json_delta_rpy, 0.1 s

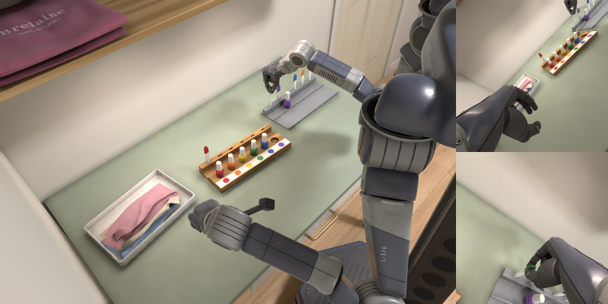R 574 -296 116, 9 -3 -100, 94 -34 9, 0, tips 15 38 124, 17 52 125, 6 44 64, -10 41 57, -21 40 52. L 393 349 158, 8 -4 -100, -86 50 -9, 21, tips 15 -28 124, 23 -65 125, 6 -65 125, -10 -40 66, -21 -39 59. Base. Camera 64 702 895, 43 -57 -70, -84 -53 -8

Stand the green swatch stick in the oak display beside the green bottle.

{"right": {"position": {"x": -0.4, "y": 8.0, "z": 7.8}, "rotation": {"roll": 0.0, "pitch": 0.0, "yaw": -0.2}, "middle": {"middle_x": 0.0, "middle_y": 1.1, "middle_z": -0.5}}}
